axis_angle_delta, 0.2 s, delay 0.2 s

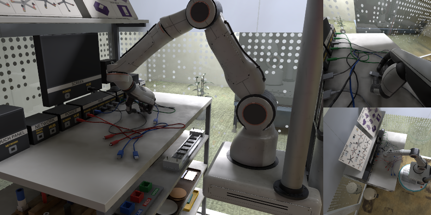R 612 -193 4, 33 -27 -91, -63 -78 0, 12, tips 25 42 155, 25 90 157, 9 62 103, -14 57 89, -30 56 81. Base. Camera 2 884 415, 39 -87 -30, -91 -41 -1

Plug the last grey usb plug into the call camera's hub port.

position: -0.4 0.3 -0.1; rotation: -0.62 -0.78 -0.11 10.7; gripper: 1.1; thumb: 0.0 0.1 -0.1; index: 0.0 0.0 0.0; middle: 0.0 0.0 0.2; ring: 0.0 0.0 0.4; little: 0.0 -0.1 0.3
base: 0.0 0.0 0.0
